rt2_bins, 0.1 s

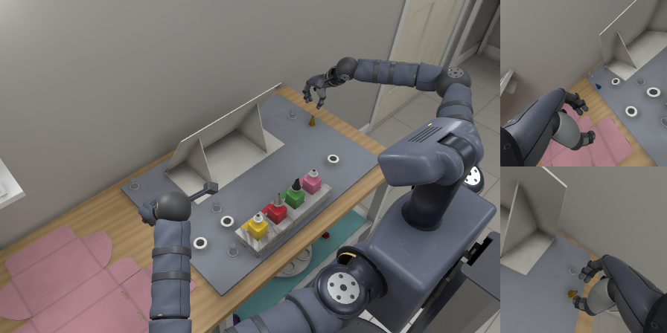R 644 -378 1019, 0 0 -100, 100 -7 0, 33, tips 15 23 125, 23 71 126, 7 71 125, -10 40 66, -21 39 59. L 490 350 1113, 0 0 -100, -100 10 0, 40, tips 15 -20 125, 24 -74 125, 7 -74 125, -10 -41 66, -22 -39 60. Base. Camera -85 600 1985, 50 -45 -74, -67 -74 1

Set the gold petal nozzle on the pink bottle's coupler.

0 134 118 116 128 128 128 166 128 128 128 128 128 128 128 128 128 128 128 128 128 128 128 128 128 128 128 128 128 149 128 128 128 128 128 128 128 128 128 128 128 128 128 128 128 128 128 128
